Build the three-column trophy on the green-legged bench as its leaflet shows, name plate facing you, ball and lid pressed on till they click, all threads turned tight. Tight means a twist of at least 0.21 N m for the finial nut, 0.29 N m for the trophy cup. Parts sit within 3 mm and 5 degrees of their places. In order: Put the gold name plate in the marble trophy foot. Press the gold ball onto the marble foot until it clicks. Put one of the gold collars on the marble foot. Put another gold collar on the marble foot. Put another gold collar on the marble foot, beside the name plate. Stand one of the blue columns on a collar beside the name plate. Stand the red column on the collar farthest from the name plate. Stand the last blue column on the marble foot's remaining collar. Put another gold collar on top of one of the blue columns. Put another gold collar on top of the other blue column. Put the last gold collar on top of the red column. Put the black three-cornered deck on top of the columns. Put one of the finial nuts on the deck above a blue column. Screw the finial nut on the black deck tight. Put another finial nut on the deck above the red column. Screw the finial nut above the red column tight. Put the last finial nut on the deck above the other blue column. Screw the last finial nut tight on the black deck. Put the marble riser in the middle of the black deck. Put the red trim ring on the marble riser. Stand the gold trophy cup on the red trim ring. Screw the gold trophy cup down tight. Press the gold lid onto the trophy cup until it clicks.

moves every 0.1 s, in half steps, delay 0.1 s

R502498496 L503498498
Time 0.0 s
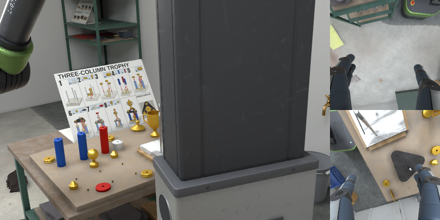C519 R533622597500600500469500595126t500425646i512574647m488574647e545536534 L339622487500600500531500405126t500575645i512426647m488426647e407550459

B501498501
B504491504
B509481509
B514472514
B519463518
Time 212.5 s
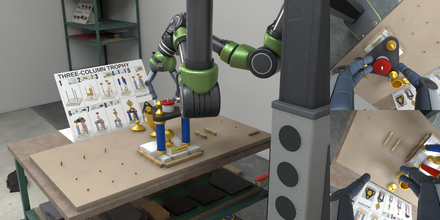C519 R515607637500600500472500404065t500458645i512541646m488540646e578575572 L493603576501600499402501517053t500536646i512465647m488466647e517582495

R387562453501542502500 L428498382501500502500
R387564453500542500500 L428500382
R391562455500542500500 L428502382
R399560459500538500500 L429502384
R423556469501530502500 L431502387501500502500
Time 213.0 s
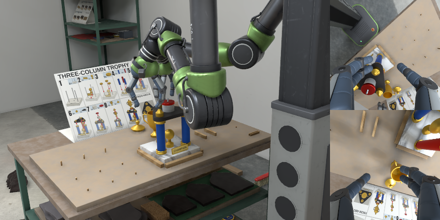C519 R493620629500600500447501415065t500458645i512541646m488540646e561566575 L478602554501600500402501517053t500536646i512465647m488466647e521582477

R452550478501520502500 L436502393
R478536486 L447500410
L461500429501500504500
R500506497498502501500 L476498456
L489498478500500503500
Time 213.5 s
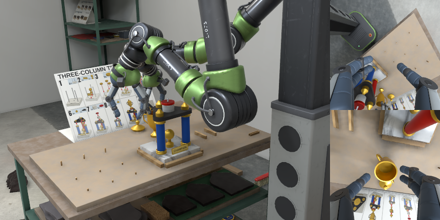C519 R482629624500600501436501424065t500458645i512541646m488540646e549557577 L466603535501600500402501518053t500536646i512465647m488466647e533579469

hold
L500500497
L502500499
hold
hold
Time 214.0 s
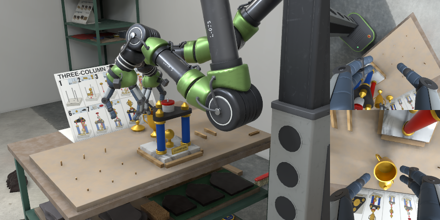C519 R482629624500600500435500424065t500458645i512541646m488540646e549557577 L464603532500600500402500518053t500536646i512465647m488466647e535579469

hold
hold
R503500500
R502500503
hold
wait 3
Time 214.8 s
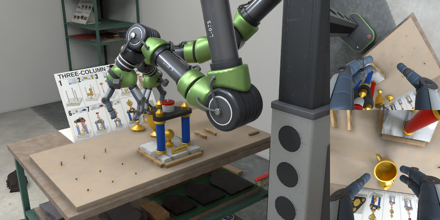C519 R482629625500600500435500424065t500458645i512541646m488540646e548557577 L464603532500600500402500518053t500536646i512465647m488466647e535579469

R503512498
R503528498
R503540498
R503542498
R503530498
hold
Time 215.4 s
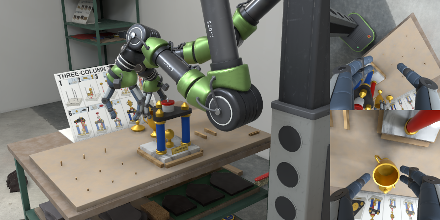C519 R482635625500600500435500424065t500458645i512541646m488540646e547555578 L464603532500600500402500518053t500536646i512465647m488466647e535579469

hold
hold
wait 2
R503500500
hold
hold
